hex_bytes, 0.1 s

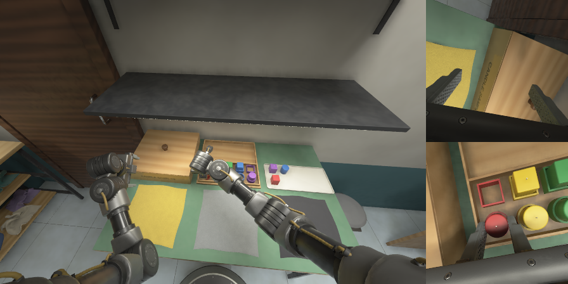R -35 681 450, 4 92 40, 100 0 -9, 35. L -355 613 409, 0 88 48, 0 -48 88, 110. Base. Head 0 46. Camera 1515, 0 72 70, 100 0 0

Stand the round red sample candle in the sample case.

8008008008008008008C3800800800800800800000800800800800800
